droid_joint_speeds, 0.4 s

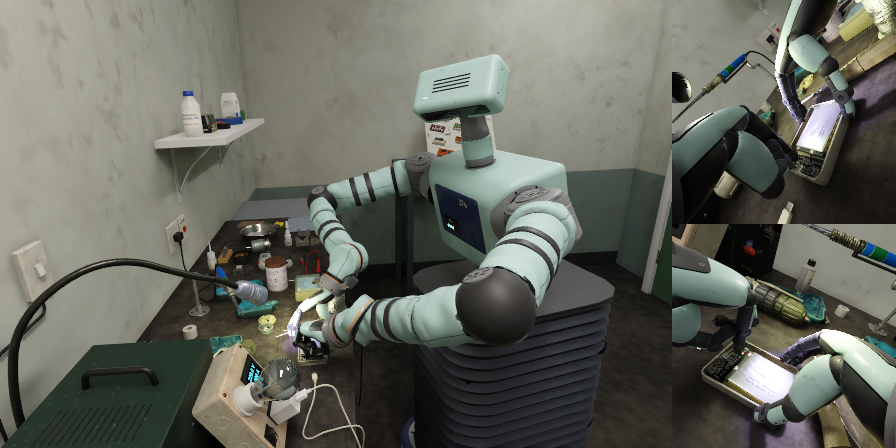R joints 84 39 -86 114 50 -86 152, 506 22 766, 8 42 -90, 98 -19 0, 59, tips 13 4 105, 18 75 106, 4 76 105. L joints 86 64 -96 116 14 -30 90, 528 82 770, 23 -23 -95, -66 68 -32, 0, tips 18 -37 68, 15 -41 105, 5 -37 63. Torso joints 150. Base. Camera 625 801 1303, -22 -92 -32, -97 25 -5

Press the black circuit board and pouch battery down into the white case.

[0.00, 0.00, 0.00, 0.00, 0.00, 0.00, 0.00, 0.45, 0.000, 0.000, 0.000, 0.000, 0.000, 0.000, 0.000, 0.000, 0.000, -0.08, -0.02, 0.04, -0.03, -0.06, 0.01, 0.01, 0.99, 0.000, 0.000, 0.000, 0.000, 0.000, 0.000, 0.000, 0.000, 0.000, 0.000, 0.000, 0.000, 0.000]
